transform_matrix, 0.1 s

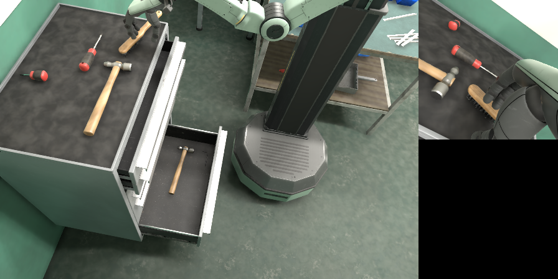R 194 -726 1047, 7 -1 -100, -5 -100 0, 52, tips 19 20 149, 27 91 150, 5 91 150, -16 92 145. Camera 1044 -406 1816, -53 -2 -85, -17 98 8
matrix: 0.996 -0.047 0.072 0.194 -0.047 -0.999 -0.006 -0.726 0.072 0.002 -0.997 1.047; gripper: 0.052; thumb: 0.019 0.020 0.149; index: 0.027 0.091 0.150; middle: 0.005 0.091 0.150; ring: -0.016 0.092 0.145

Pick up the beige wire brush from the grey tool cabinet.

matrix: 0.979 -0.186 0.081 0.167 -0.185 -0.983 -0.020 -0.754 0.084 0.005 -0.996 1.045; thumb: 0.019 0.021 0.149; middle: 0.005 0.092 0.150
